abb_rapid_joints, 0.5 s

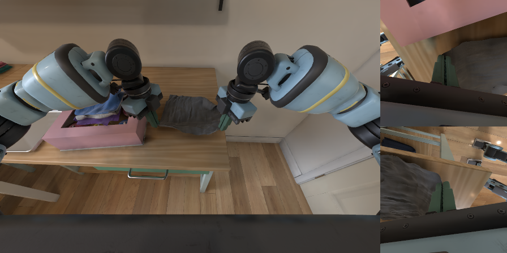R joints 111 34 -73 108 91 -97 -39, 467 -111 67, -5 13 -99, -92 -38 0, 2. L joints 111 34 -74 105 92 -98 -47, 482 122 65, -7 -12 -99, 89 -46 -1, 2. Torso joints 368. Base. Head 0 52. Camera 203 0 402, 62 0 -79, 0 -100 0
T_ROB_R: MoveAbsJ [110.8,34.0,-73.0,108.4,91.5,-97.5,-38.9], vmax, fine, tool0;
T_ROB_R: g_MoveTo 1.8;
T_ROB_L: MoveAbsJ [111.3,34.4,-73.6,104.7,92.3,-97.8,-47.2], vmax, fine, tool0;
T_ROB_L: g_MoveTo 1.5;
Set_torso [368.2];
Set_base [0.0,0.0,0.0];
Set_head [0.0,52.0];

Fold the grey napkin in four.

T_ROB_R: MoveAbsJ [111.1,34.0,-72.4,108.0,92.2,-97.7,-37.8], vmax, fine, tool0;
T_ROB_R: g_MoveTo 0.0;
T_ROB_L: MoveAbsJ [111.6,34.5,-73.0,104.7,92.8,-97.7,-46.1], vmax, fine, tool0;
T_ROB_L: g_MoveTo 0.0;
Set_base [0.0,-0.1,0.0];
Set_head [-0.1,52.0];
